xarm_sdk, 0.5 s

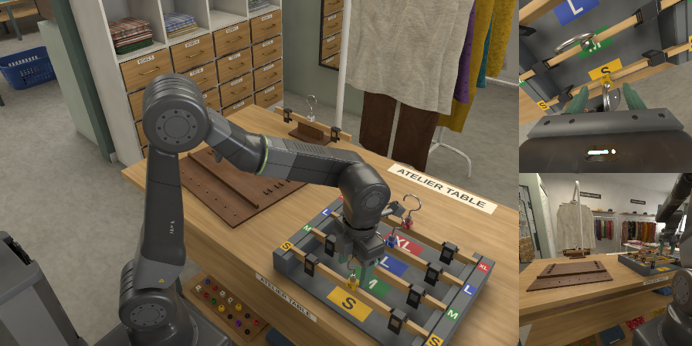R 377 -319 132, 0 0 -100, -39 -92 0, 64. Base. Camera -177 -564 834, 59 54 -59, 65 -76 -5
arm.set_servo_cartesian([377.2, -319.3, 132.0, -179.9, -0.1, -23.0])
arm.set_gripper_position(494)
base.move(0.0, 0.0, 0.0)

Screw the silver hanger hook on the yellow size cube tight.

arm.set_servo_cartesian([377.0, -319.4, 131.6, -179.8, 0.0, 23.8])
